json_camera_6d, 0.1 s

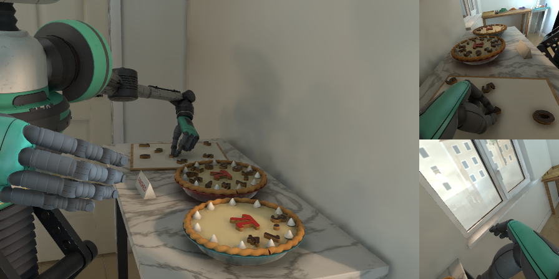R -139 18 468, 62 22 75, 75 13 -65, 96, tips 15 -12 123, 21 106 124, 4 106 125, -13 107 122, -28 104 102. L -121 46 1515, -41 91 -3, -59 -24 77, 0, tips 16 -38 124, 16 -57 125, 7 -44 72, -9 -41 63, -21 -39 57. Base. Camera 473, 3 -96 -27
{"right": {"position": [-0.139, 0.018, 0.468], "rotation": [0.239, -0.968, 0.080, 0.747, 0.131, -0.652], "gripper": 0.096, "thumb": [0.015, -0.012, 0.123], "index": [0.021, 0.106, 0.124], "middle": [0.004, 0.106, 0.125], "ring": [-0.013, 0.107, 0.122], "little": [-0.028, 0.104, 0.102]}, "left": {"position": [-0.121, 0.046, 1.515], "rotation": [-0.693, -0.333, -0.639, -0.592, -0.243, 0.768], "gripper": 0.000, "thumb": [0.016, -0.038, 0.124], "index": [0.016, -0.057, 0.125], "middle": [0.007, -0.044, 0.072], "ring": [-0.009, -0.041, 0.063], "little": [-0.021, -0.039, 0.057]}, "base": [0.000, 0.000, 0.000]}

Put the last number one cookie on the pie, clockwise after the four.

{"right": {"position": [-0.139, 0.018, 0.468], "rotation": [0.239, -0.968, 0.080, 0.747, 0.131, -0.652], "gripper": 0.096, "thumb": [0.015, -0.012, 0.123], "index": [0.021, 0.106, 0.124], "middle": [0.004, 0.106, 0.125], "ring": [-0.013, 0.107, 0.122], "little": [-0.028, 0.104, 0.102]}, "left": {"position": [-0.121, 0.046, 1.514], "rotation": [-0.693, -0.333, -0.639, -0.592, -0.242, 0.769], "gripper": 0.000, "thumb": [0.015, -0.044, 0.124], "index": [0.017, -0.052, 0.124], "middle": [0.007, -0.044, 0.069], "ring": [-0.010, -0.041, 0.061], "little": [-0.021, -0.039, 0.055]}, "base": [0.000, 0.000, 0.000]}
